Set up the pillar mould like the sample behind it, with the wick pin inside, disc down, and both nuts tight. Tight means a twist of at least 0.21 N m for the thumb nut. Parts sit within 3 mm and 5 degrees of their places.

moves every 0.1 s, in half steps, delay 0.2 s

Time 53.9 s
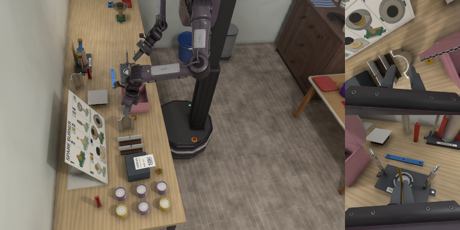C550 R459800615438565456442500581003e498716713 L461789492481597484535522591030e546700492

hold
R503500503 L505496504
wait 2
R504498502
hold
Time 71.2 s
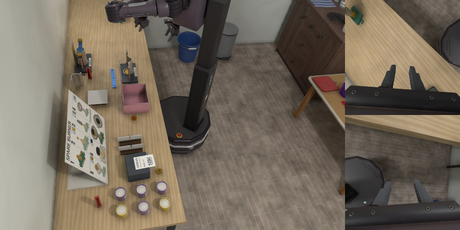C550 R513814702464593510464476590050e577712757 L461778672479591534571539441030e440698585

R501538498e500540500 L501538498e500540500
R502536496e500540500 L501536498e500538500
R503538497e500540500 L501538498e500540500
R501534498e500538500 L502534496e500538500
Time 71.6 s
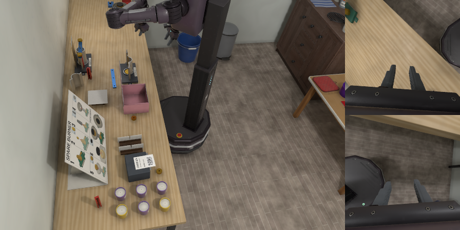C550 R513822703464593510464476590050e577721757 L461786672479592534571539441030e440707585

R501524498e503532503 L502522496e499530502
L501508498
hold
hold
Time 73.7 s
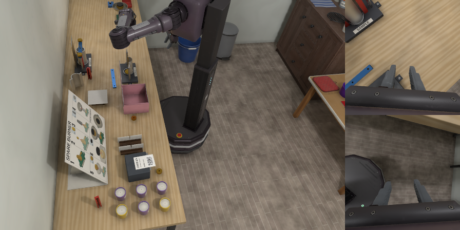C550 R513830702464593510464476590050e578730758 L434792640467592522548497587030e450715552

L457496446524420488500
L457496446523420490500
L457496446525418491500
L457496448525418491500
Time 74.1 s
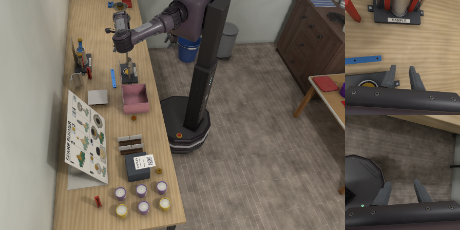C550 R513830702464593510464476590050e578730758 L424792628464592517487477597030e455713544

L458496448525420493500
L457496448526420493500
L457496446528420494500
L459496447528420496500
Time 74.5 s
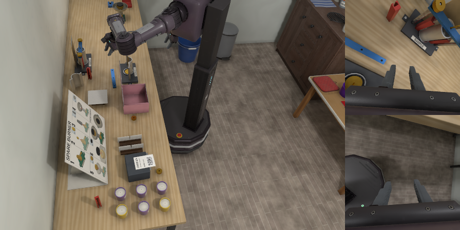C550 R513830702464593510464476590050e578730758 L415791618462592512438465571030e459712538

L459496447528420496500
L459496447529420497500e510490491
L458496448529420497500e506486491
L457494446529420497500e507496494
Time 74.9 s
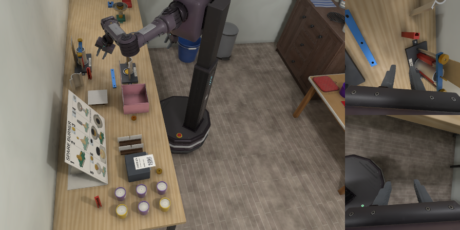C550 R513830702464593510464476590050e578730758 L405791604460591506409459506030e463710534

L459494447529420497500e504498495
L459496447530420499500
L458494448530420499500
L461496447530420499500
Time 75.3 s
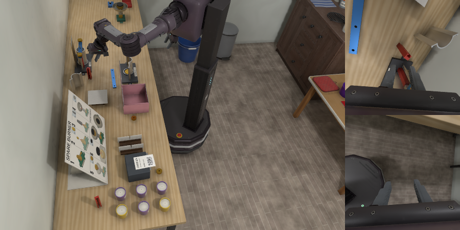C550 R513830702464593510464476590050e578729758 L396790594459591502420466451030e465709532

L458496448530420501500
L458496448530420501500
L461496452530422501500
L469496459523436503500
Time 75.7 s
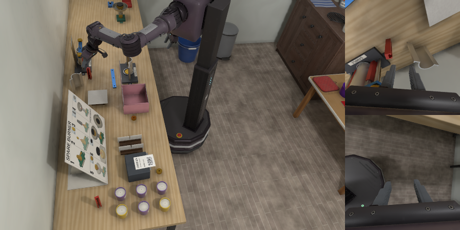C550 R513830702464593510464476590050e578729758 L385789580459591498473486405030e466708532

L479496472516456504500
L491496485507478503500
hold
L504496502500500500500
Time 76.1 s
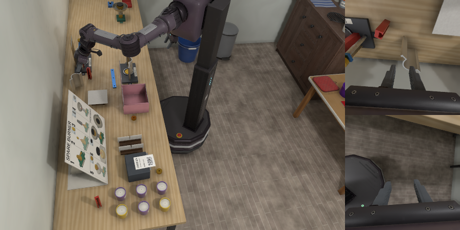C550 R513830702464593510464476590050e578729758 L378789571460591495520503402030e465709533

hold
L502500501501500498500
L498506499501500487500
L494512500503500476500
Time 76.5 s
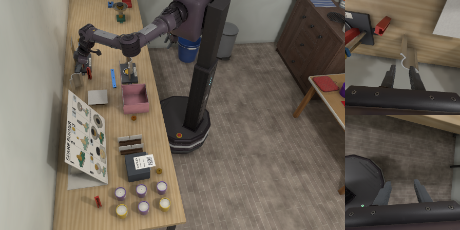C550 R513830702464593510464476590050e578729758 L377789571460591495523504403030e465709533

L490518503505498467500
L490524503504498463500e434506581
L491524501504500463500
L492524499504498469500
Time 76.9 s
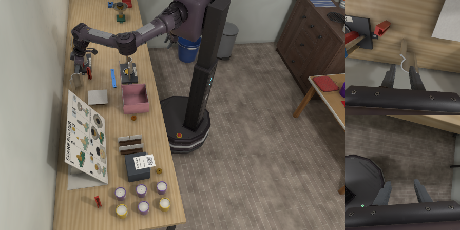C550 R513830702464593510464476590050e578729758 L376791570472596496524503403030e458712540

L500532500502498479500
L501534498499498491500e474508565
L504534495499500497470
L503524497500500500500
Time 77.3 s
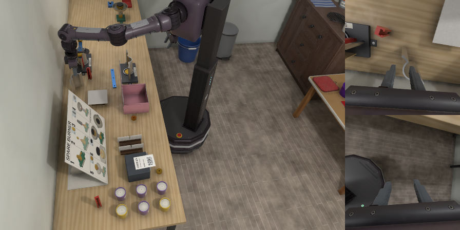C550 R513830702464593510464476590050e578730758 L374799571499600500525501403030e446714560

L505516498
L504506502
hold
hold
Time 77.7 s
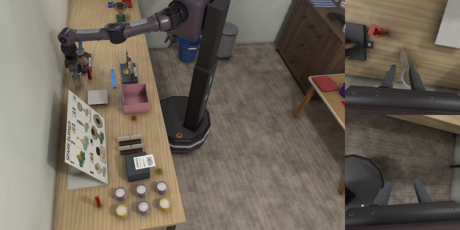C550 R513830702464593510464476590050e578729758 L374805571500600500526500403030e444715565

hold
hold
hold
hold
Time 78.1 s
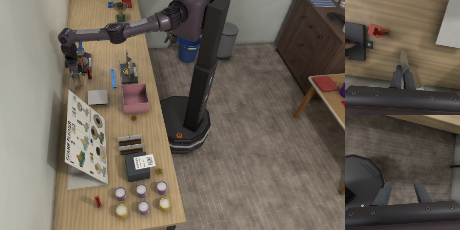C550 R513830702464593510464476590050e578729758 L373805571500600500526500403005e444716565

hold
L506496502
L507496503
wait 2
L506496502
hold
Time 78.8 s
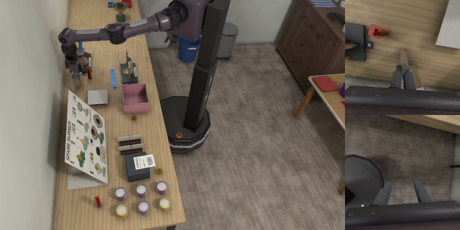C550 R513830702464593510464476590050e578729758 L374805571500600500526500403005e444716564

L504484502
L504464502
L506456500498502506500
L512460498496506516500e527474429
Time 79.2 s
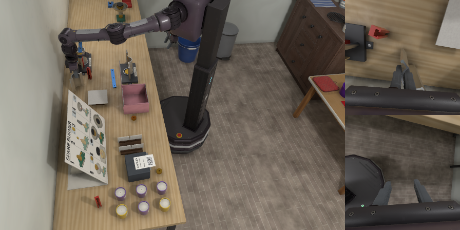C550 R513830702464593510464476590050e578729758 L374804571500600500526500403005e444715564

L513464499497510523500
L519466501497512523500
L524458505495518528500
L532450507491526533500
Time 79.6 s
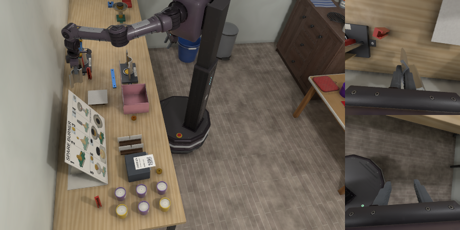C550 R513830702464593510464476590050e578730758 L375796571490599498522500402005e450710550

L539440510488528534500
L546436510486530529500
L537448509487526521500
L519474506
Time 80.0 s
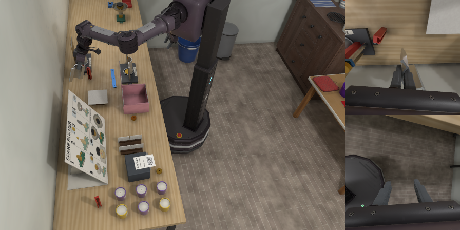C550 R513830702464593510464476590050e578730758 L381786572466594495505497400005e464706533

hold
L501500503500500500500
hold
hold
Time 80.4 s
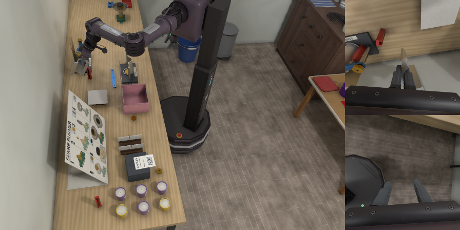C550 R513830702464593510464476590050e578730758 L386779573457590494494491401005e470704528

hold
hold
R504494502e498492499 L502490501e497492503
R502482501e498480499 L502478501e497480503
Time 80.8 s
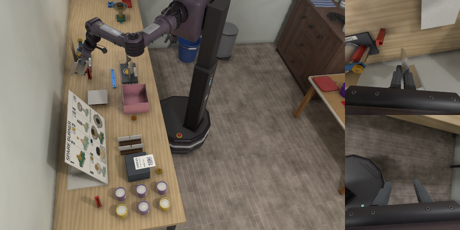C550 R513830702464593510464476590050e578730758 L386779573457590494494491401005e470704528

R502470501e498468499 L502466501e497468501
R504458500e500460500 L504456500e497460501
R504448500e502454501 L504444500e497456501
R504446502e502452501 L504442502e497458501
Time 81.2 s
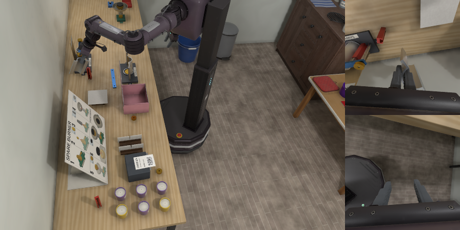C550 R513826702464593510464476590050e578725758 L386775573457590494494491401005e470700528

R502450501e500454500 L504448502e497458503
R502456501e498458499 L502456501e497456503
R503458499e498458499 L502454501e497456503
R503456499e498458499 L502452501e497458503
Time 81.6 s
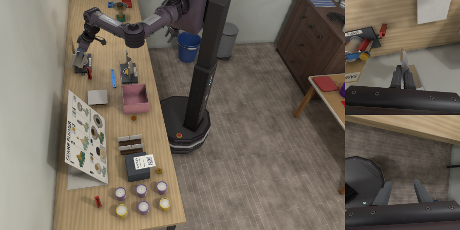C550 R513814702464593510464476590050e579715758 L386764573457590494494491401005e470690528

R504456500e497456501 L504454500e497458503
R504460502e497458501 L504456502e497458503
R504462502e498460499 L504458502e497460503
R502460501e498460499 L502458501e497458503
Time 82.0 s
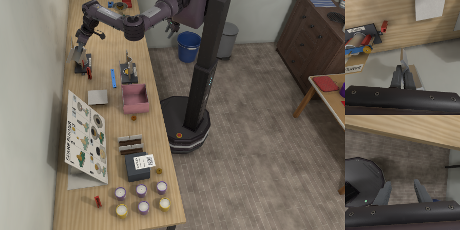C550 R513804702464593510464476590050e578705758 L386754573457590494494491401005e470681528

R502466501e496462498 L502464501e497458503
R502478501e494474500 L504474502e497470503
R504492500
hold
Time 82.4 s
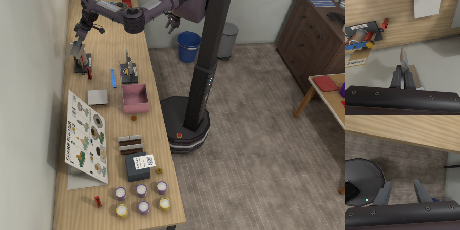C550 R513797702464593510464476590050e578696758 L386746573457590494494491401005e470671528

hold
hold
hold
L510502506491520501500
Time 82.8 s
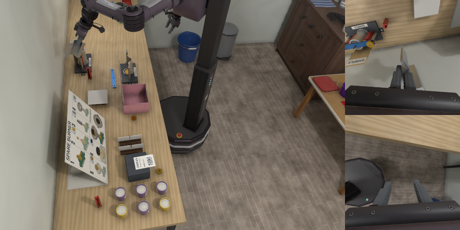C550 R513795702464593510464476590050e578695758 L386745573457590494494491401005e470670528

L517510511481542499500
L524516514473558498500
L531520519467572495500
L533522520465578496500
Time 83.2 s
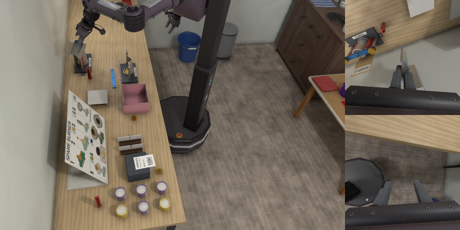C550 R513795702464593510464476590050e578695758 L388747574457590495473482405005e471670528

L532522522467578497500
L533524520467578497500
L531522519465578496500
L531522519465578496500
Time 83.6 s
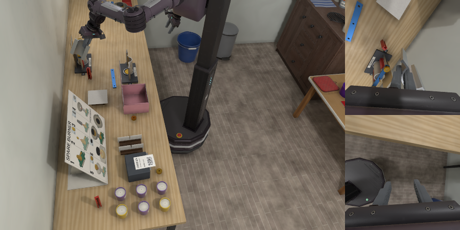C550 R513795702464593510464476590050e578695758 L394752579457590497426463443005e472670527

L530522521466578499500
L533524520466578499500
L533522520466578499500
L533522520466578499500
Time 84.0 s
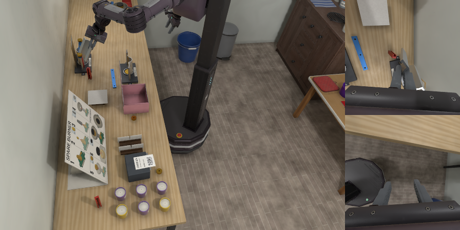C550 R513795702464593510464476590050e578695758 L400758583458591498409458505005e472671527

L532522522468580498500
L531522519468580498500
L531522519468578500500
L533524520467578502500
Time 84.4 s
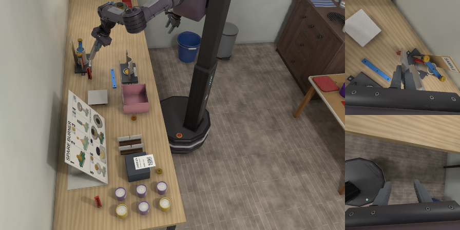C550 R513795702464593510464476590050e578695758 L407764588459591500431469565005e471672527

L530524521468580500500
L531522519468580498500
L531522519468578498500e485504511
L533524520471578497500e485502511
